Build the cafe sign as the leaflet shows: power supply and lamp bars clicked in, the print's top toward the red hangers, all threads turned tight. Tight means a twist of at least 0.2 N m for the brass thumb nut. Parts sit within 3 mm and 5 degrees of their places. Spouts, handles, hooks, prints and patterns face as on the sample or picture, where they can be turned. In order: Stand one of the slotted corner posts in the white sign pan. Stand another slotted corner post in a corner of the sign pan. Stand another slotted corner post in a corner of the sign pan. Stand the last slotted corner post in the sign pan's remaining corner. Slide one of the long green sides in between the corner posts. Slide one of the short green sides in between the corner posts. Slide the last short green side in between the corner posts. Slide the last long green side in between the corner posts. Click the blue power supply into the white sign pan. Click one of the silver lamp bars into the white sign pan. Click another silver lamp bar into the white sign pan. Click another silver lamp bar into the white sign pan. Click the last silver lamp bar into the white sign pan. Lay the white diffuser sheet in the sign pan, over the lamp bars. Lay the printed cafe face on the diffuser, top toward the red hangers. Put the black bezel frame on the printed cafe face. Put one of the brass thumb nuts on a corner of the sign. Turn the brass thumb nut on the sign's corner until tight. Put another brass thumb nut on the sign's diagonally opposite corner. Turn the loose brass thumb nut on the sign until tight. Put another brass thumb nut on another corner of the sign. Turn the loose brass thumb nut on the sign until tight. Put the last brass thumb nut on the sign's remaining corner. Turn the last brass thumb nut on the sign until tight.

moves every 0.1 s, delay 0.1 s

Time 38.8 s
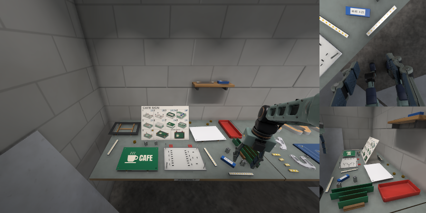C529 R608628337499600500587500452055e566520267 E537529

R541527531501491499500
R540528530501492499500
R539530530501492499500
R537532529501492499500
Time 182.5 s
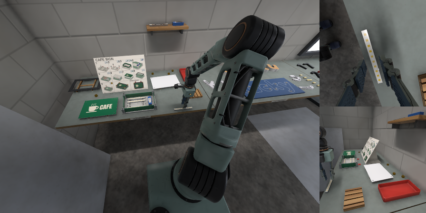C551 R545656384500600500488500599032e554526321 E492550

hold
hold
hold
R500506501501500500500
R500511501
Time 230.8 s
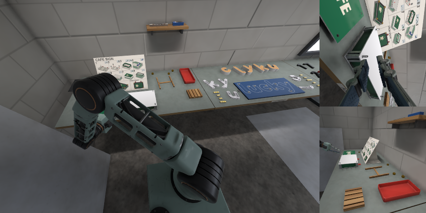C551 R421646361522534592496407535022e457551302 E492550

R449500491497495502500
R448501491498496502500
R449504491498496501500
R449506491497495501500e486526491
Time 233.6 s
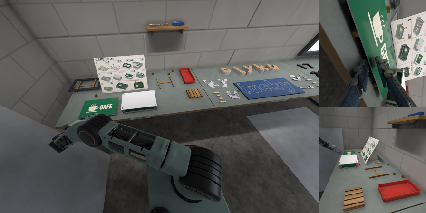C551 R378665360511542590495410543021e443587293 E492550

hold
hold
hold
hold
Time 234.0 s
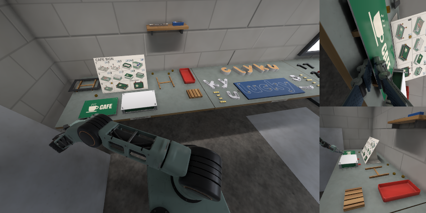C551 R378665360511542590495410543008e443587293 E492550

hold
hold
hold
R500496500499499499500
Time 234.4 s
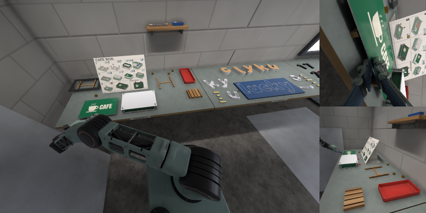C551 R378665360510541591496409541007e443587292 E492550

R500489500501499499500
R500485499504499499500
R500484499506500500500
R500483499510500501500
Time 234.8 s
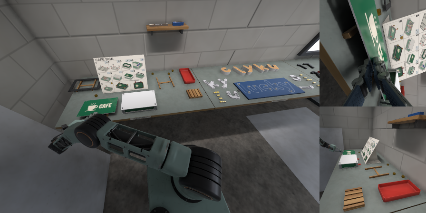C551 R378660360510535593496407535004e443585291 E492550

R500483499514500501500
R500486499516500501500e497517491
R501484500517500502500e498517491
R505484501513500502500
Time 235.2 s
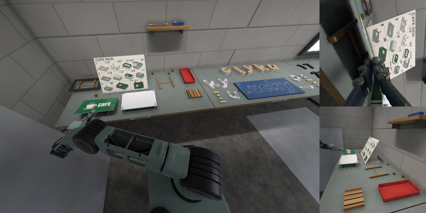C551 R378653360509515598499401516005e441588287 E492550

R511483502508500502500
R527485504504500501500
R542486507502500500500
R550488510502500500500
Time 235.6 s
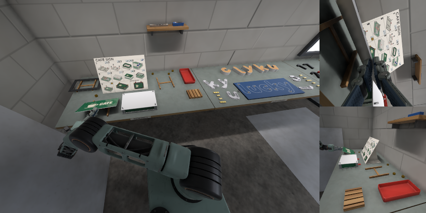C551 R386647361508505600500400505006e442584287 E492550

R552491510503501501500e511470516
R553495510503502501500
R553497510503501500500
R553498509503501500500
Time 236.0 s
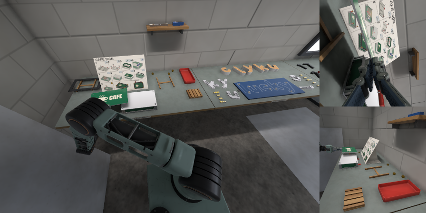C551 R409644365507502600501400502002e447568294 E492550

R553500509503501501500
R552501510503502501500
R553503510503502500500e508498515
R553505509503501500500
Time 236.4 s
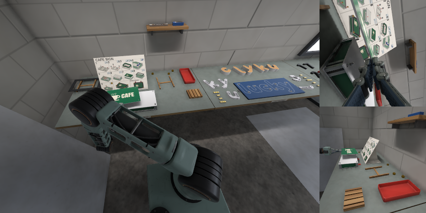C551 R431644370507499600502400499002e450561298 E492550

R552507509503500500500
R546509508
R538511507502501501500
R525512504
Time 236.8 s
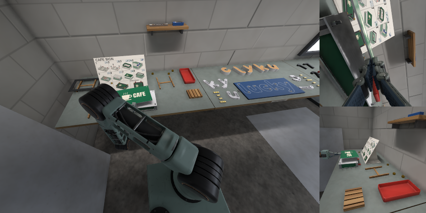C551 R452648374507496600502400496002e453563304 E492550

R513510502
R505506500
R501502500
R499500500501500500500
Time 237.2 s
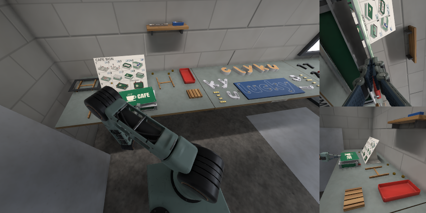C551 R458651374507495600503400495002e453567307 E492550

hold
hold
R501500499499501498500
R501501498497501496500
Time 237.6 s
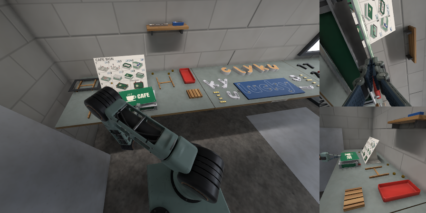C551 R457651375507495600502400495002e453568307 E492550

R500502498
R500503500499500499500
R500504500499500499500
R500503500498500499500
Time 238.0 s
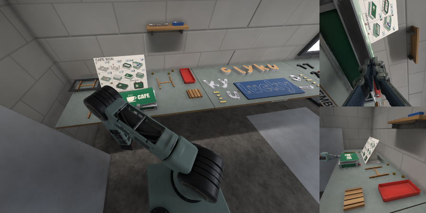C551 R457653374508498600499400498002e453567307 E492550

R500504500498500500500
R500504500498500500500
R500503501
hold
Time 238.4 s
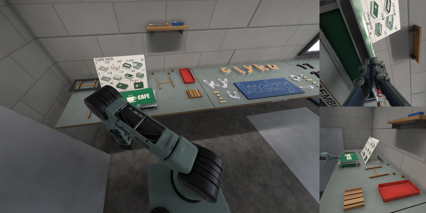C551 R457654374508500600500400500002e453567307 E492550

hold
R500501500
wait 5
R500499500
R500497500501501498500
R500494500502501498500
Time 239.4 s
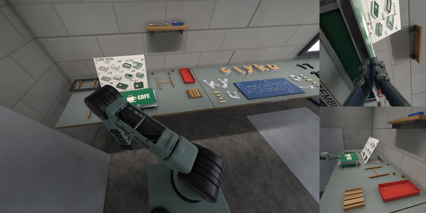C551 R457654374508500600500400500002e453566307 E492550

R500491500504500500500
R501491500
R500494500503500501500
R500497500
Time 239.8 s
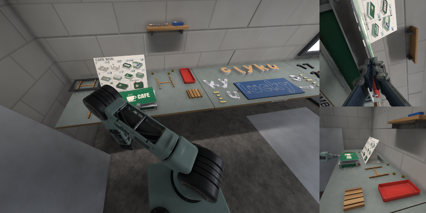C551 R458651374508497600499400497002e453566306 E492550

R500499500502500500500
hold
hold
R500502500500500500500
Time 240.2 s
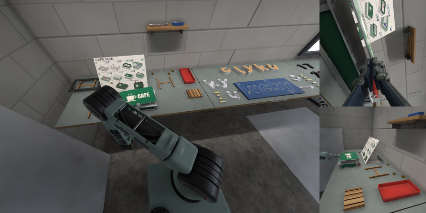C551 R458650374508495600499400495002e453566306 E492550

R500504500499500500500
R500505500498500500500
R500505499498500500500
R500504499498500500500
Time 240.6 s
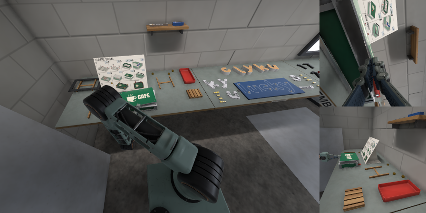C551 R458652374508498600499400498002e453566307 E492550

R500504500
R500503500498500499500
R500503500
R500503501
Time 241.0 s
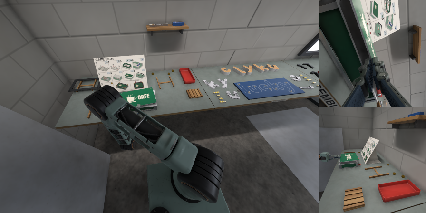C551 R457653374508500600499400500002e453566307 E492550

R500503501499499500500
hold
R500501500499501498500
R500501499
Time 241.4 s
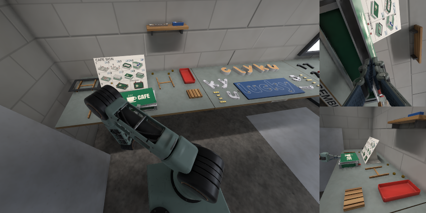C551 R457654374508500600501400500002e453566307 E492550

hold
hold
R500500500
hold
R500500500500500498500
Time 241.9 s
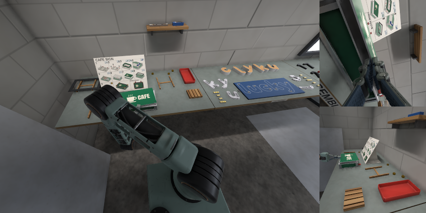C551 R457654374508501600500400501002e453566307 E492550

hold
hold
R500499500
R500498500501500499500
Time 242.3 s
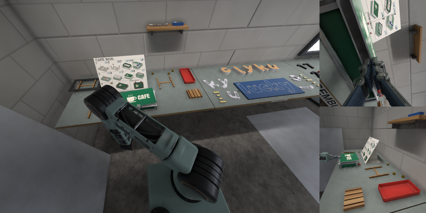C551 R457654374508500600500400500002e453566307 E492550

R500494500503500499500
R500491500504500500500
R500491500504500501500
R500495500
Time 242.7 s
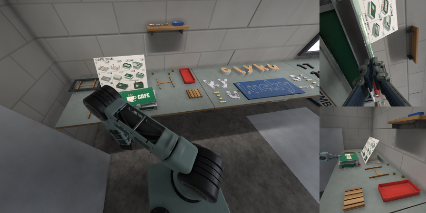C551 R457651374508497600499400497002e453566306 E492550

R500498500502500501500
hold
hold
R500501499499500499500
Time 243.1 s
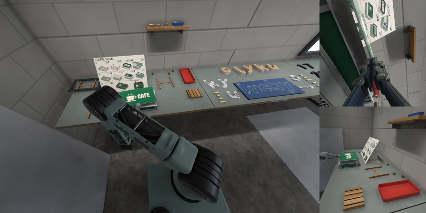C551 R458651374508496600500400496002e453566306 E492550

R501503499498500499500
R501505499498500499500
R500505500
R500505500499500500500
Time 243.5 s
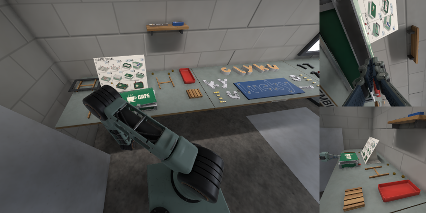C551 R458652374508498600499400498002e453566306 E492550

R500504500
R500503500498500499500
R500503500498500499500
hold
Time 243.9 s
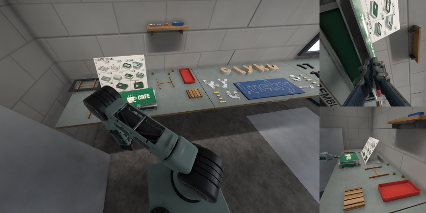C551 R458654374508500600500400500002e453567307 E492550

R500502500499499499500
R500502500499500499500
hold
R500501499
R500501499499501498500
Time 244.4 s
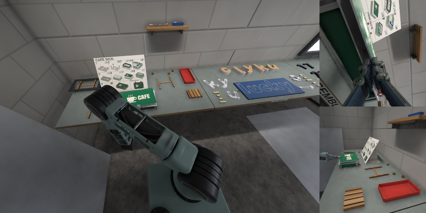C551 R458654374508501600501400501002e453566307 E492550

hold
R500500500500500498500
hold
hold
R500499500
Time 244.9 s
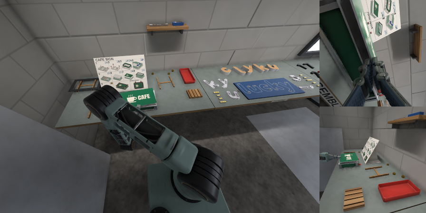C551 R458654374509501600500400500002e453566307 E492550

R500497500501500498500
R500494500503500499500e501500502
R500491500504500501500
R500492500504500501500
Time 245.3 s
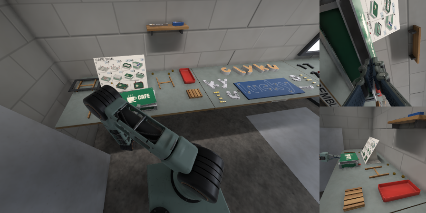C551 R458653373508499600499400499002e454566307 E492550

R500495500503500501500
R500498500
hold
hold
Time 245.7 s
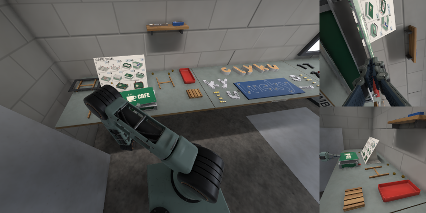C551 R458650373509496600500400496002e454566307 E492550

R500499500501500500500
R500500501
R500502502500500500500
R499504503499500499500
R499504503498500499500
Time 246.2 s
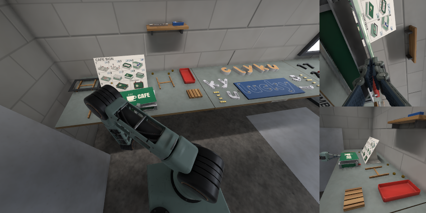C551 R458651374509497600500400497002e454566307 E492550

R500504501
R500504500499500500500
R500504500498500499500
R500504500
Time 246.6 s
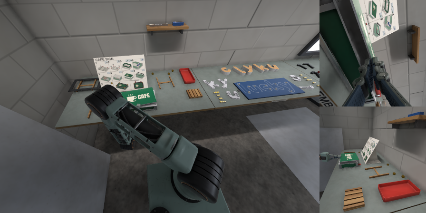C551 R457653375509499600499400499002e454566308 E492550

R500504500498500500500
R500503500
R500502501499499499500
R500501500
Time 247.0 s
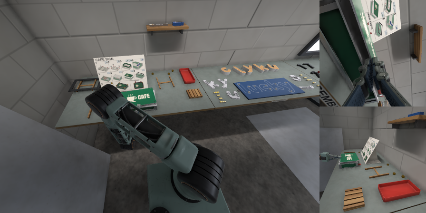C551 R457654375508500600501400500002e454566308 E492550

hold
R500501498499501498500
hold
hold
